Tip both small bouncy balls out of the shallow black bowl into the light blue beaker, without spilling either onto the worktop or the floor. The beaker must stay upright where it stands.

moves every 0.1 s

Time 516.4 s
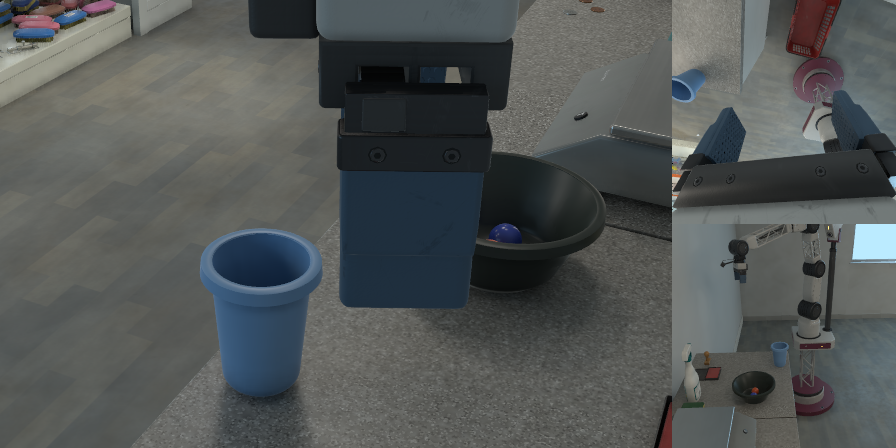C531 R507544329503600503498503400094e358467284

hold
R501503505500501500500
R502507513501502499500
R505515527502504499500
R508522542502507498500
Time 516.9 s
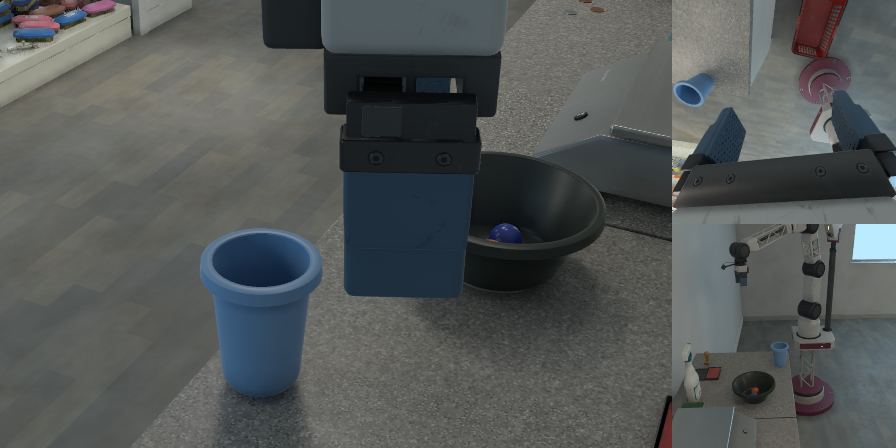C531 R509548338504600504494505400094e360468285

R510528553503508498500
R510529558504508497500
R510529560504509497500
R510527561504509498500
R510528561504508498500
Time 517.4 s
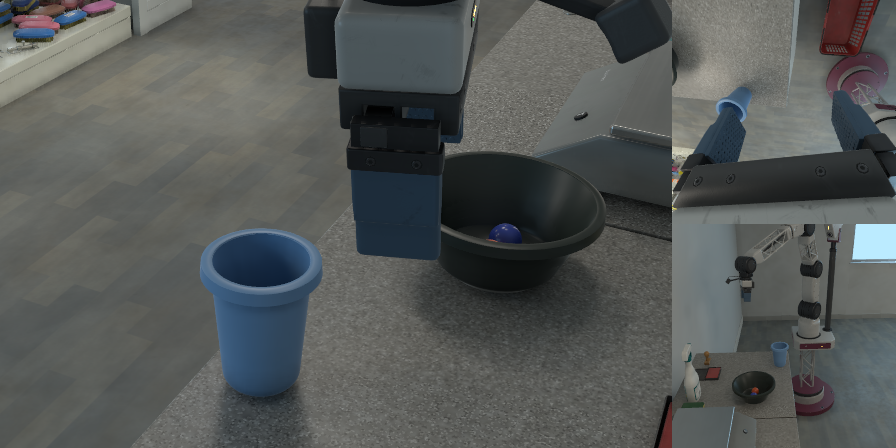C531 R513562366509599509480510403094e373471294

R510528561504508498500
R510528562504508498500
R510528562504508498500
R510528561504508498500
R510528561504509498500
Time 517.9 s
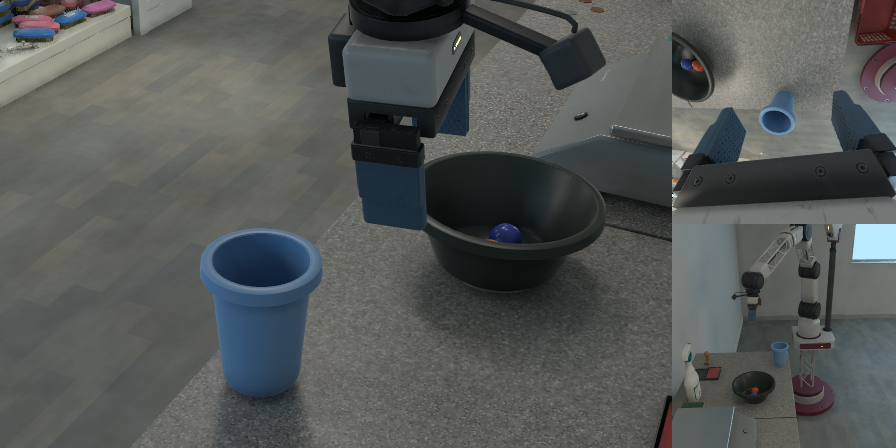C531 R517577399514598513466517408094e388476309

R511529561505509498500
R511529560505509498500
R511530560505509498500
R512531560506509498500
R512534558506509498500
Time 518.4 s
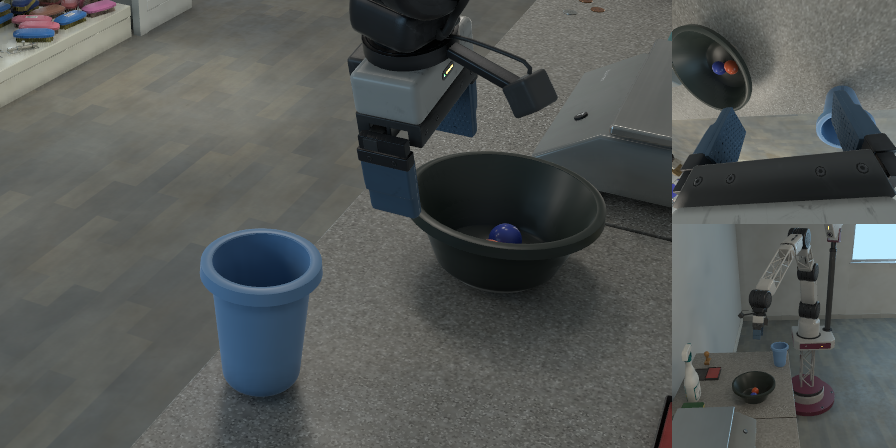C531 R523595434520596519450527418094e402486328

R513536556506510498500
R514539552507512498500
R514541547508512498500
R513536534507511499500
R510526520505508499500
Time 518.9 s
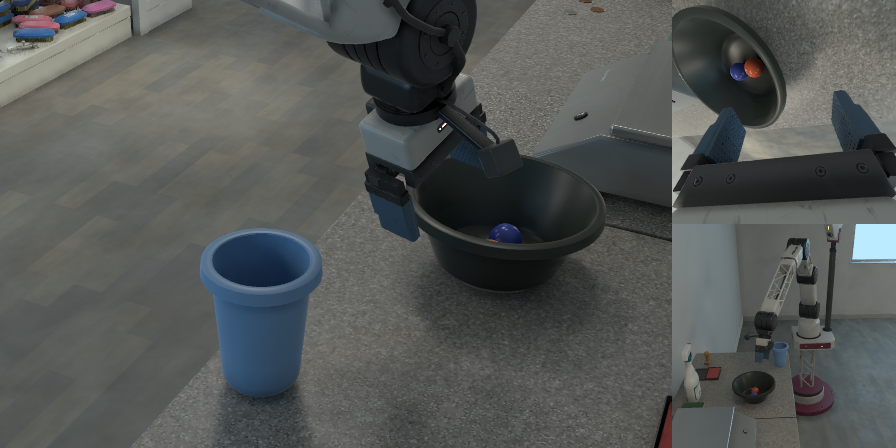C531 R529614458526593525435536433094e414499346

R506515509504505499500
hold
hold
hold
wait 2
R501506502
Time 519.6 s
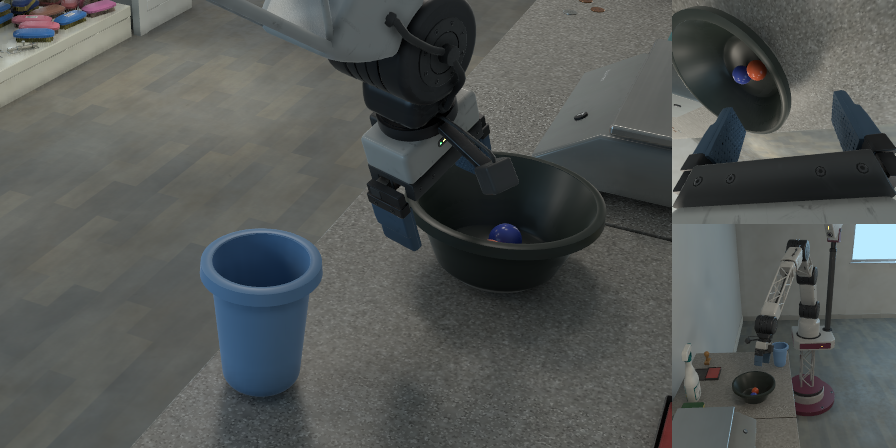C531 R530617459527592527434538436094e415501348

R503512505
R505523508
R507530509
R508532509
R508526508
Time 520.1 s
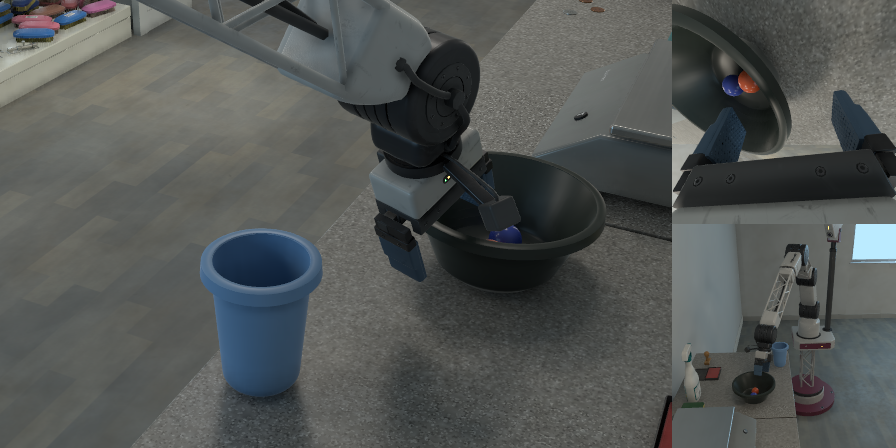C531 R532628462527592527434538435094e421508354

R507520506
R504514504
R502508502
hold
hold
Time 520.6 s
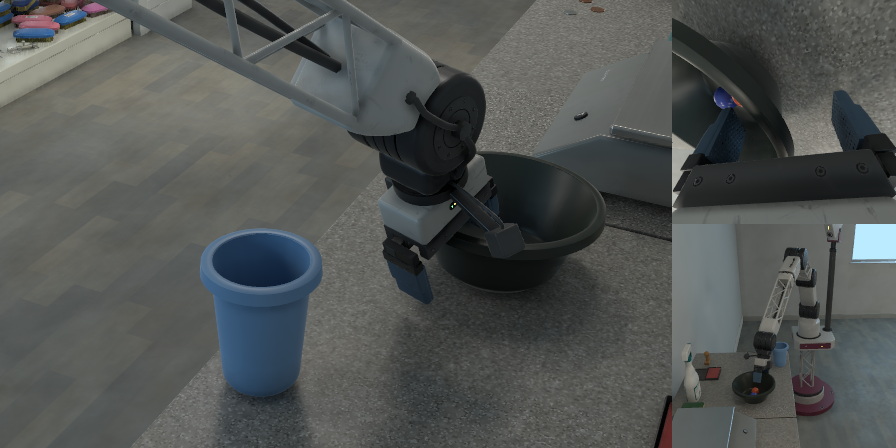C531 R535636465527592527434538436094e424512357

hold
R500500500500500500460
R500500500500500500460
R500500500500500500460
R500500500500500500460
R500500500500500500460
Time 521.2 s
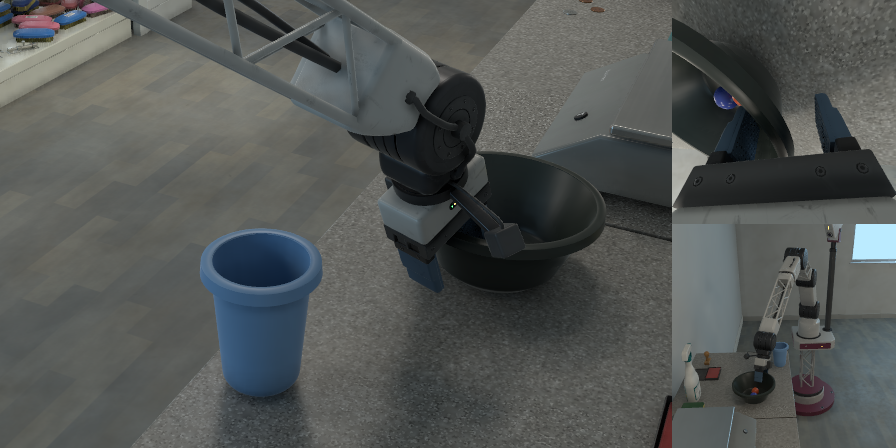C531 R535636465527592527434538436061e424512357

R500500500500500500460
R500500500500500500460
R500500500500500500460
R500500500500500500473
hold
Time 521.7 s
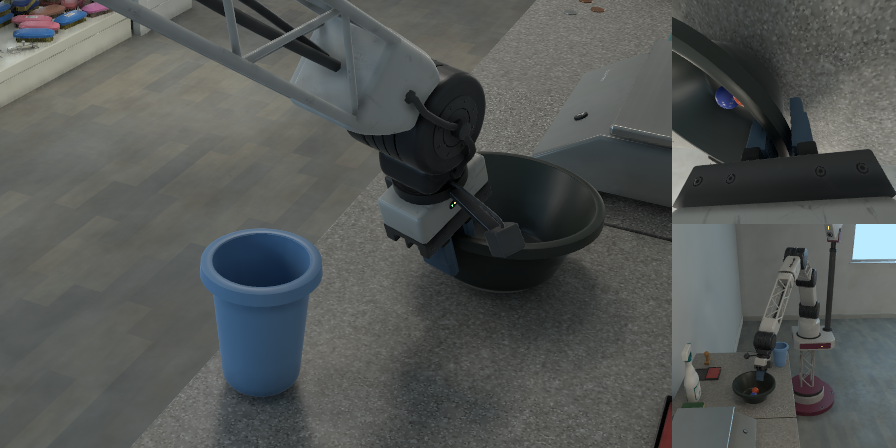C531 R535635465528592527434539436016e424512357

R500498500
R500493500
R500484500
R500473500
R500465500
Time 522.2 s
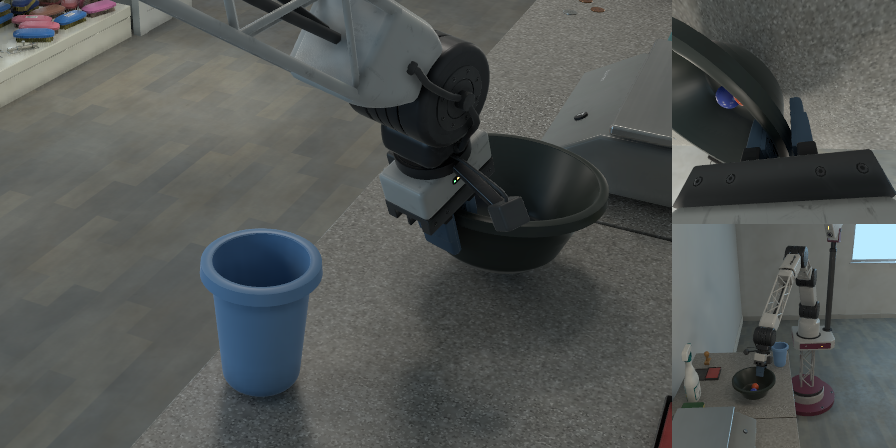C531 R535629465527592527434538435016e422510355

R500464500
R500471500
R500479500
R500488500
hold
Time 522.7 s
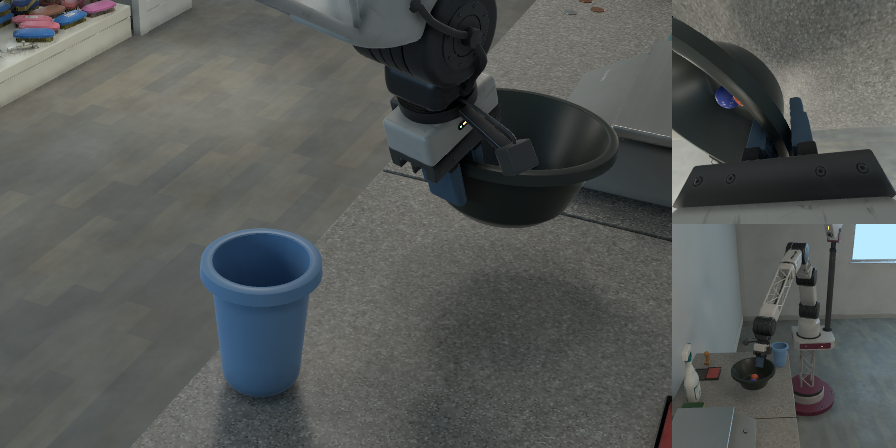C531 R535616465527592527434538435015e419505352

hold
hold
R499496496500499500500
R497492490498498500500
R494485480496496500500
R491480472493494501500
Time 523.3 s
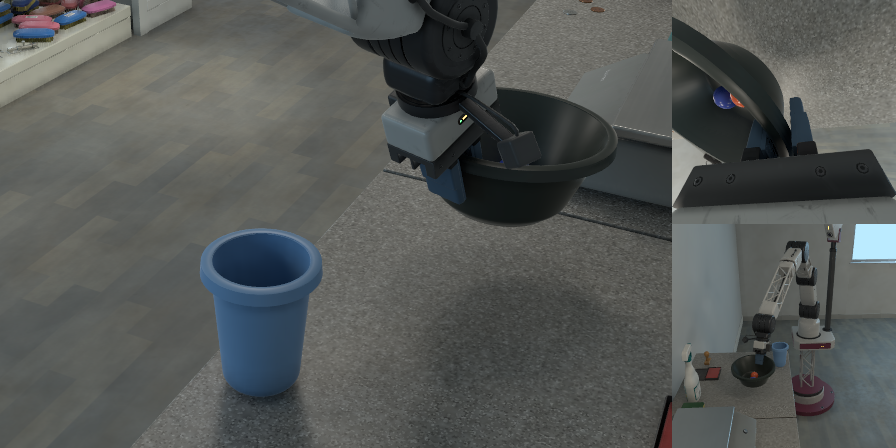C531 R533613460526593524436536432015e417502349

R488473465490494501500
R484471460487493501500
R482470457486493501500
R480472457486494501500
R479473457486494501500
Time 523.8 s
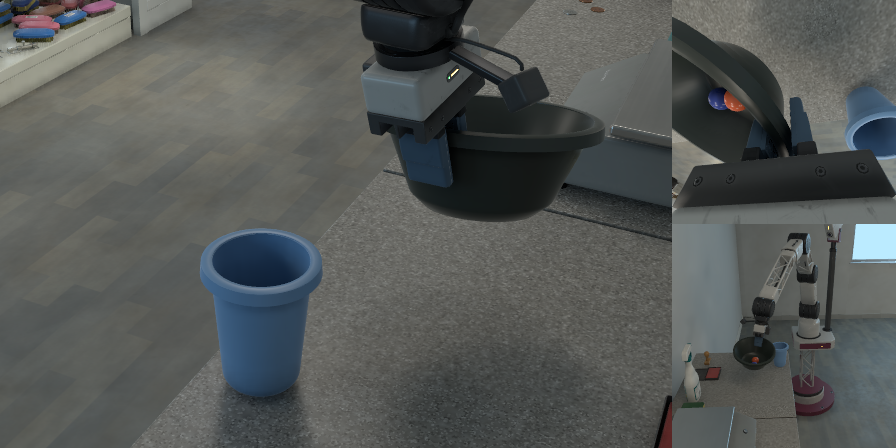C531 R525598439523597506445518419015e407492337

R478474456486494500500
R477476455486494500500
R476476455486494499500
R474478456486494499500
R473480456485494499500
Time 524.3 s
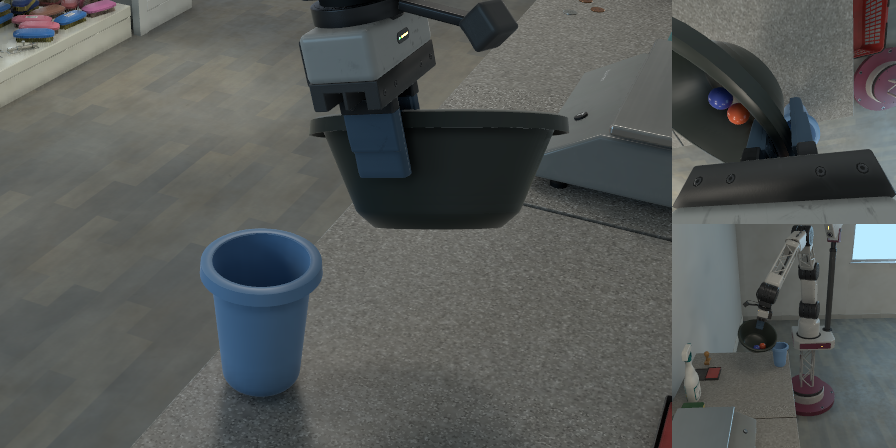C531 R513585415524596484454497411015e393482324

R472482455485493499500
R471483456484493498500
R471486458484493497500
R472491461484493497500
R474495468485493497500
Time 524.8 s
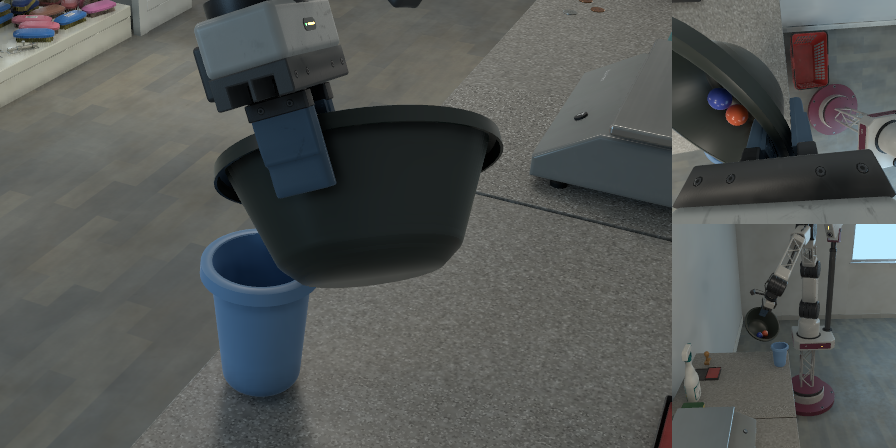C531 R500577394531588463464475410015e378475311

R478498476487494497500
R485501484491496498500
R491502490494498499500
R495501495497499499500
R498501498
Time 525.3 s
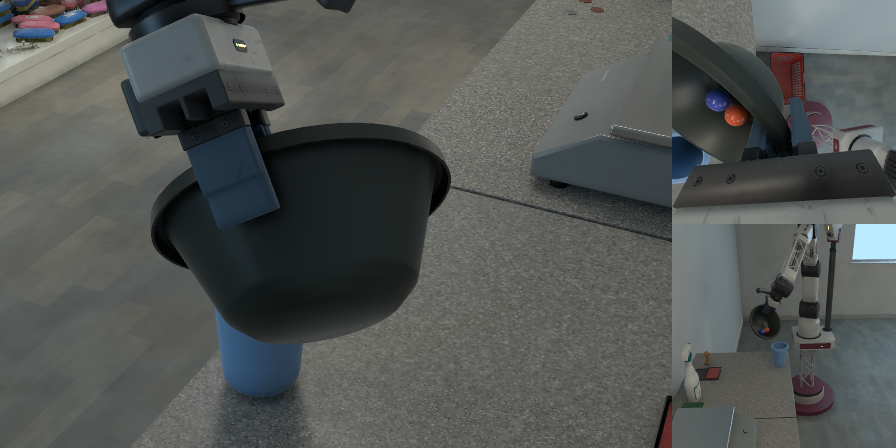C531 R492577384538579451470460413015e372473307

hold
R500500500
hold
hold
R499500504498500500500
R497500509496500499500
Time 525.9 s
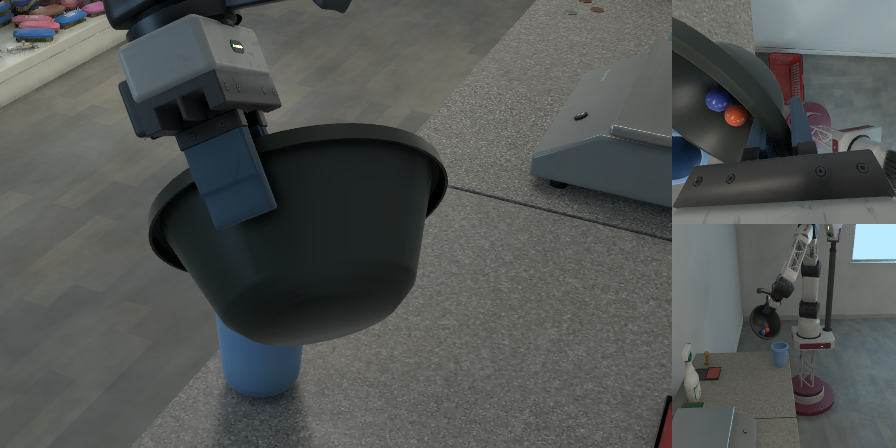C531 R491577385538578449470459414015e372474308

R494501519494500498500
R492501526493500498500
R493501527491500498500
R494500523491500497500
R496500515493500497500
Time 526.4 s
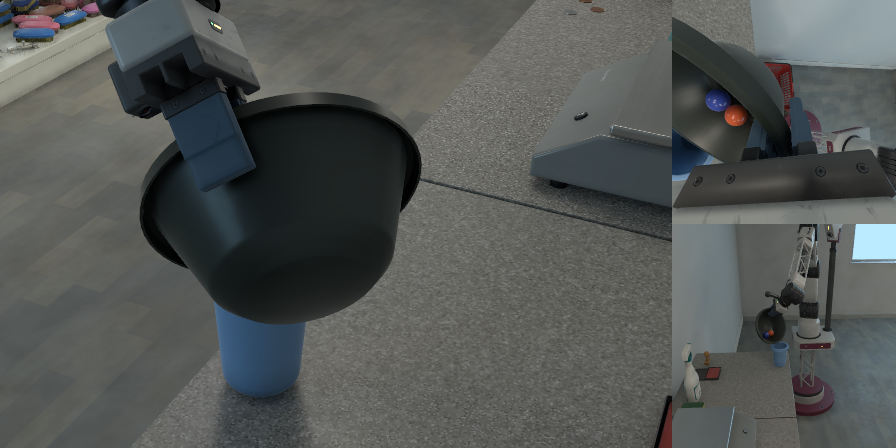C531 R488578396541568440468449420015e376476318

R498500508496500499500
R499499504497500499500
R499499503
R499499502499500500500
R500499501499500500500
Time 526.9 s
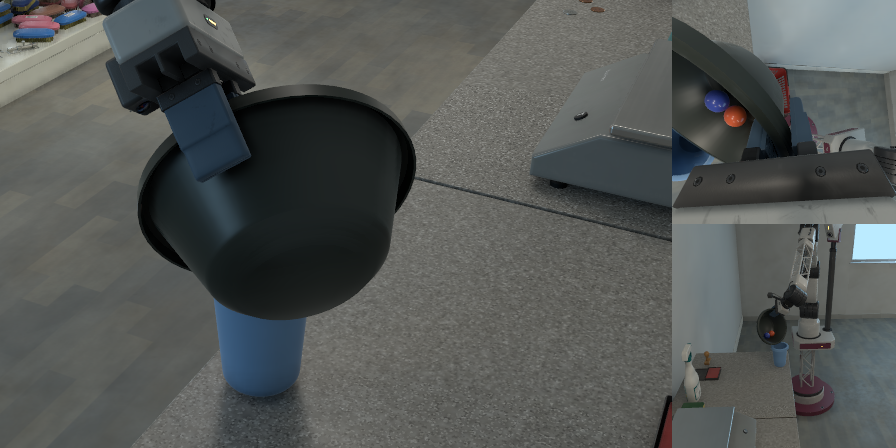C531 R487577398542564436467445423015e377477321

R500499501498500499500
R500499502
R500499502
R500498502499500500500
R499498502498500499500
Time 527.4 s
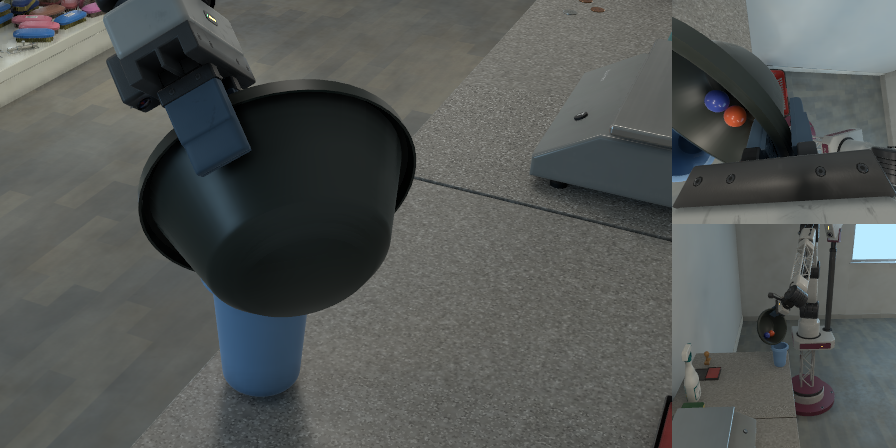C531 R487577399542563435467443424015e378478322

hold
R499499501499500500500
R500499502499500500500
R500499502499500499500
R499499502499500499500
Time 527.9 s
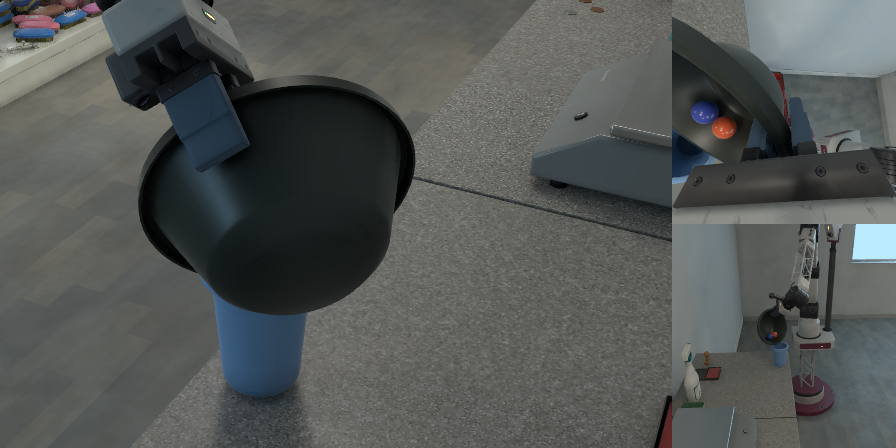C531 R486576400543560433466442426015e378478323

R499498502498500500500
hold
R500499502499500499500
R499499502499500499500
R499499502
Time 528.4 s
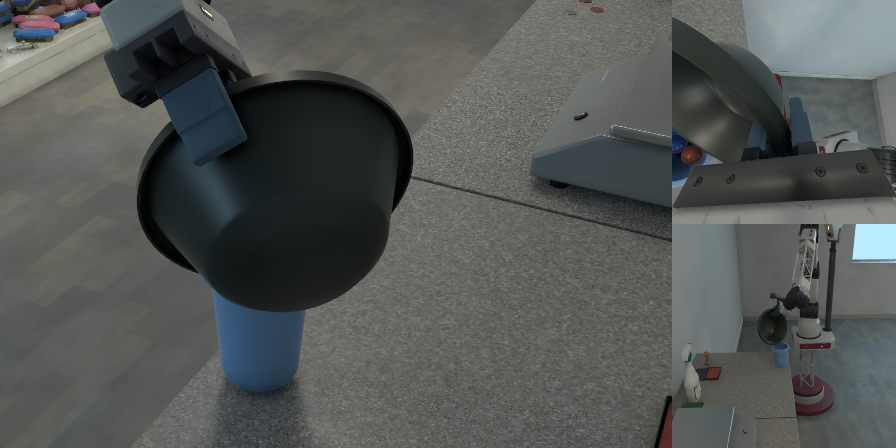C531 R486576401543558431466440428015e379478324

R500499502499500500500
R500499502498500499500
hold
hold
hold
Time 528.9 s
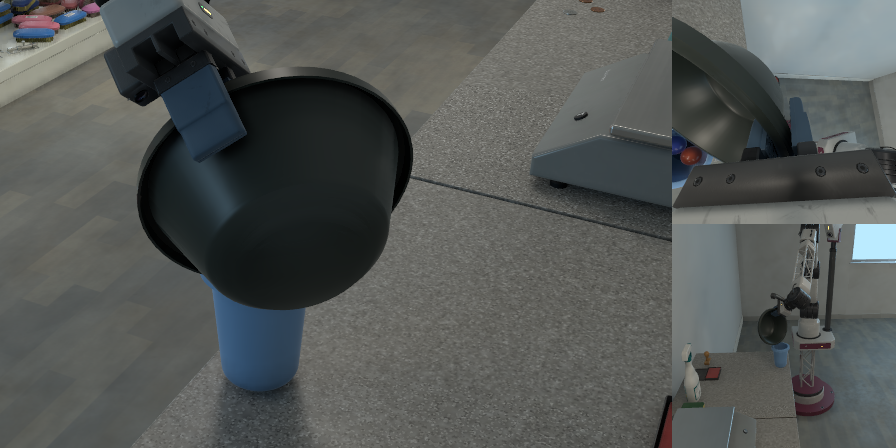C531 R486576402544557430465439429015e379479325

R500497498502500501500
R502495495505501501500
R505495493510502502500
R508496493514503503500
R512498496516505504500
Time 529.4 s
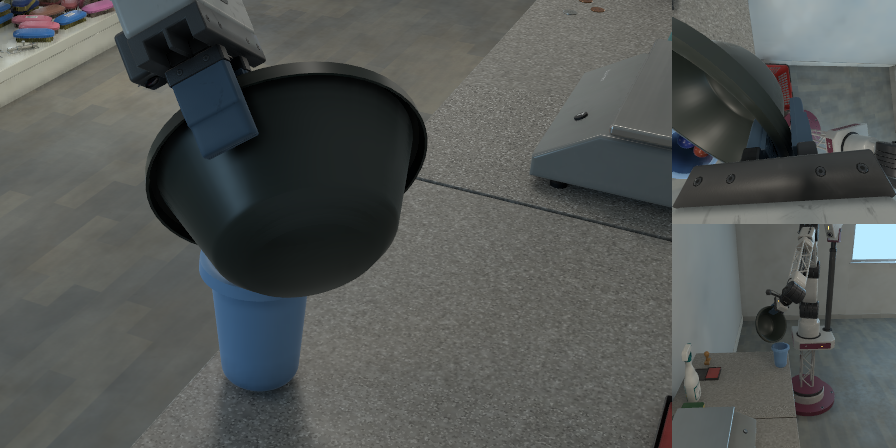C531 R489573399539569439465450421015e377477320

R515502502517505504500
R518506509517506503500
R521509515517506503500
R524513521517506502500
R526515526517506501500
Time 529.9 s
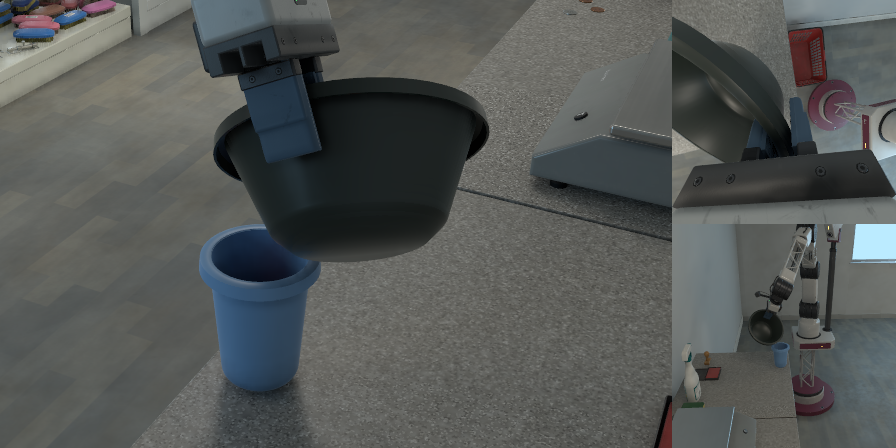C531 R499578407528587460458474413015e383478320

R528519532517507501500
R529522535518507501500
R529524538517506501500
R528525540517506500500
R527528540516506499500
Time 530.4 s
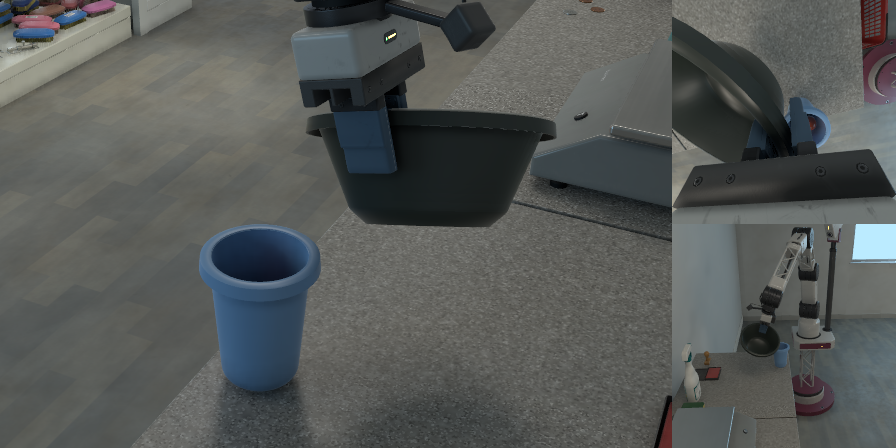C531 R513589424523596483449497414015e397485331

R526530540516506499500
R524532540516506499500
R523532539516506499500
R522534538515505498500
R521535538515505498500
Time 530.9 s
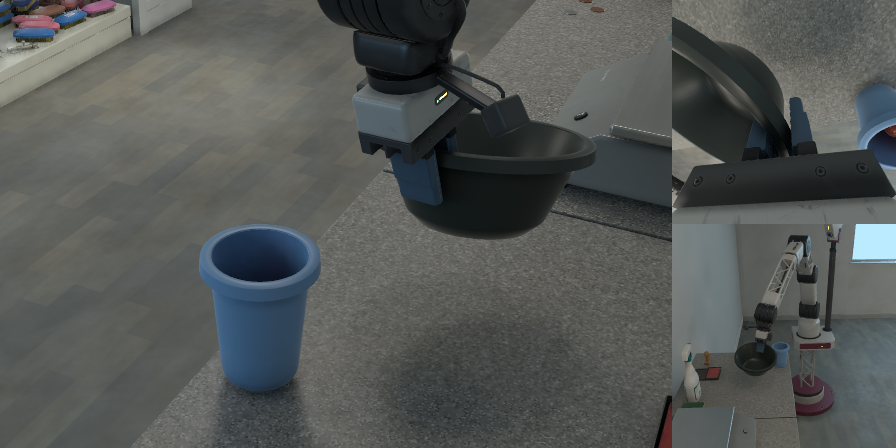C531 R526606446523597508440521423015e410496342

R518537537515505498500
R517538535514505497500
R514541530511504497500
R511539525508503498500
R507534516505502499500
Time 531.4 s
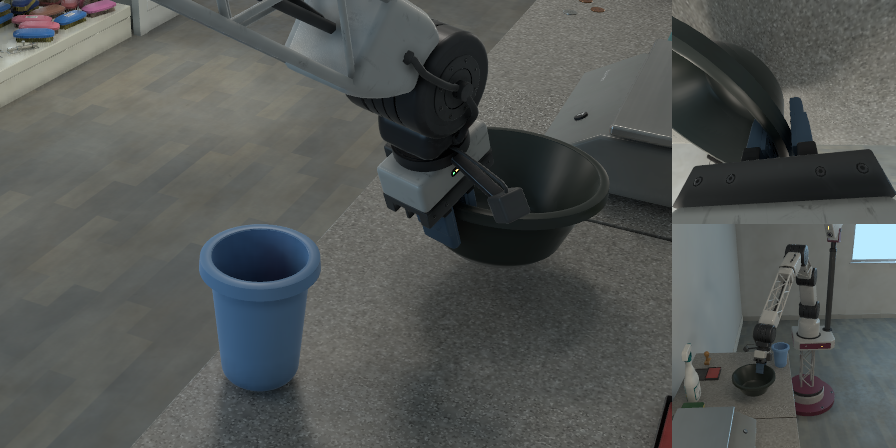C531 R534628464528592527434539435015e420508353

R504527508
R502518503
R500512501
hold
R500502500
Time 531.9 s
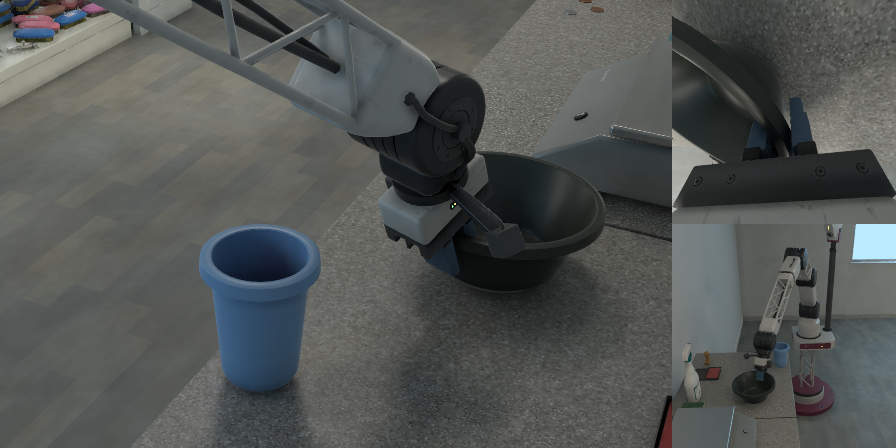C531 R535635465528592528434540436015e423512356

hold
R500500500
R500500500500500500529
hold
hold
hold
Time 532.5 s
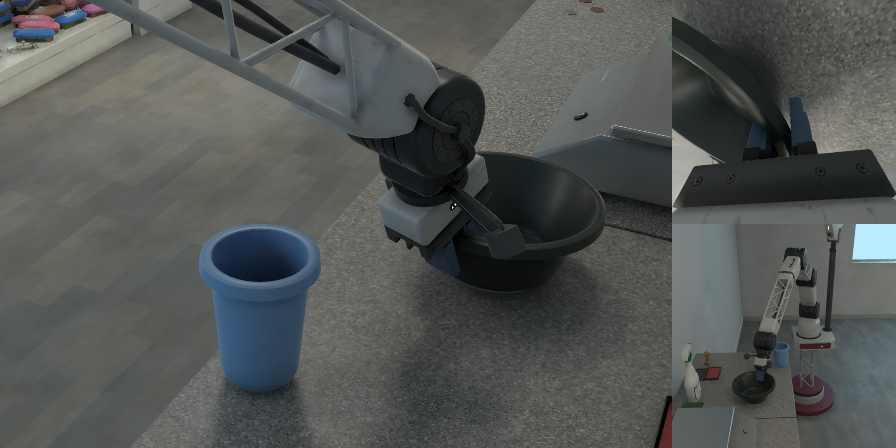C531 R535635465528592528434540436015e423512356

hold
hold
hold
hold
R500499500500500500540
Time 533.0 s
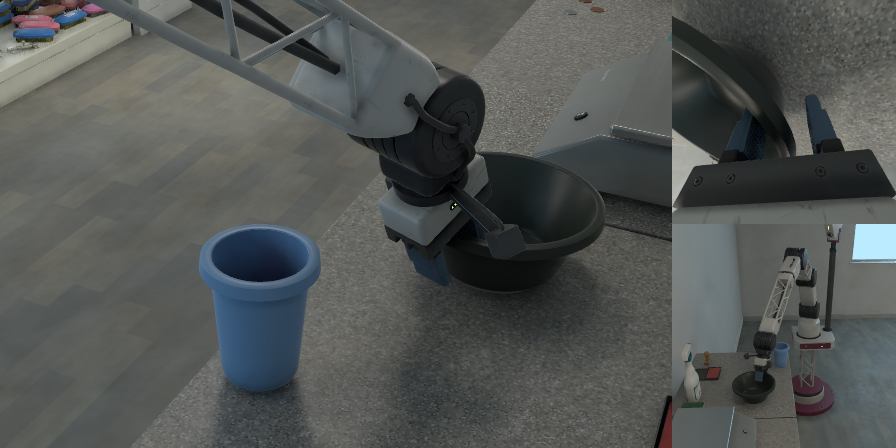C531 R535635465528592528434540436044e423512356

R498493498500500500540
R495484496500500500535
R492469493
R490457490
R490449489
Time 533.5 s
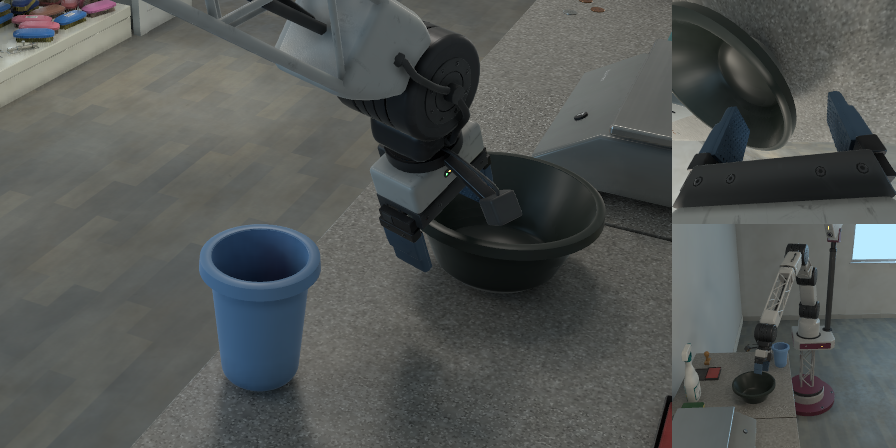C531 R532623462529592528434540436090e418505351

R490448490
R492448492
R494451494
R496463497
R498476498
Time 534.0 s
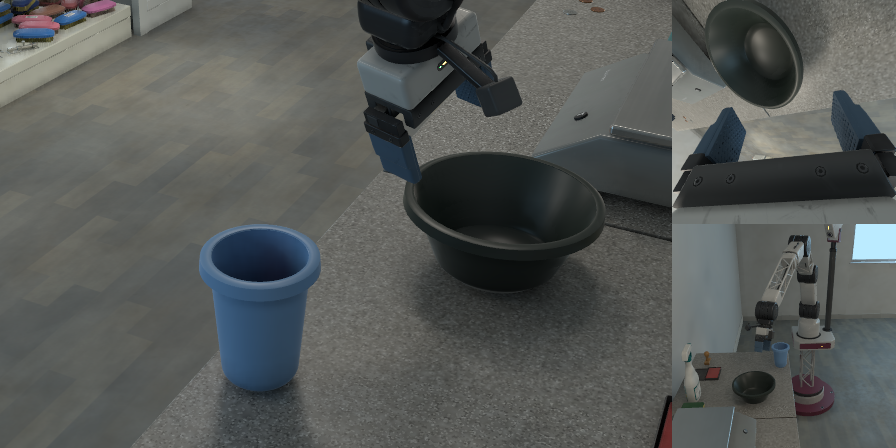C531 R528597458529592528434540436093e409495342

R499491499
hold
hold
hold
hold
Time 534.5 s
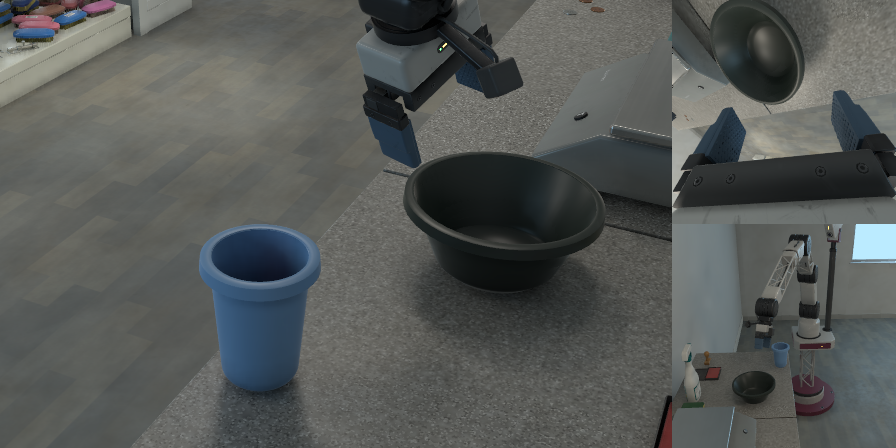C531 R528595458528592528434540436093e408495342

hold
hold
hold
hold
hold
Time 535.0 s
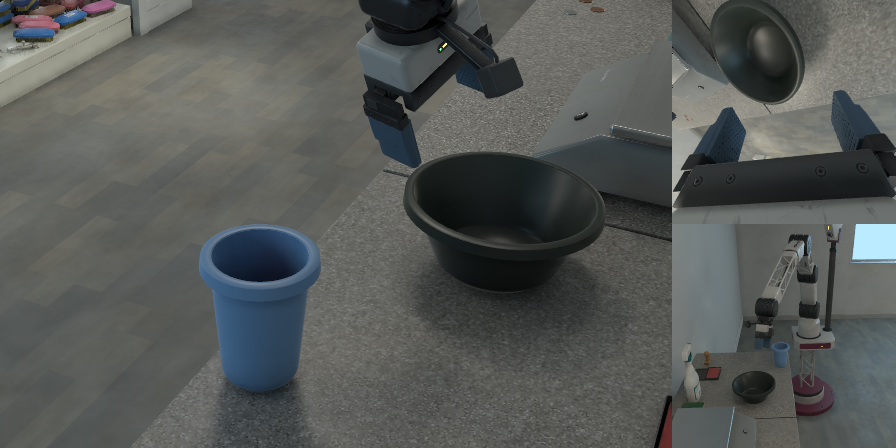C531 R528595458528592528434540436093e408495342

done
